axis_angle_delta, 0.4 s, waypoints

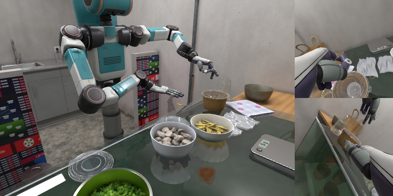R 309 195 953, 23 21 -95, 68 66 31, 26, tips 55 104 74, 27 140 92, 4 150 97, -17 142 93, -40 120 81. L 457 361 1102, 39 -18 -91, -88 -35 -31, 0, tips 42 -76 88, 21 -104 119, 3 -69 125, -8 -31 79, -18 -32 71. Camera 945 -528 1351, -69 62 -36, 67 74 -1

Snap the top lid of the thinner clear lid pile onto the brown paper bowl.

right position: 0.0 0.0 0.0; gripper: 2.6; thumb: 0.0 0.0 0.0; index: 0.0 0.0 0.0; middle: 0.0 0.0 0.0; ring: 0.0 0.0 0.0; little: 0.0 0.0 0.0
left position: -0.4 -0.4 0.5; rotation: -0.69 0.21 -0.69 0.2; thumb: 0.0 0.0 0.0; index: 0.0 0.0 0.0; middle: 0.0 0.0 0.0; ring: 0.0 0.0 0.0; little: 0.0 0.0 0.0
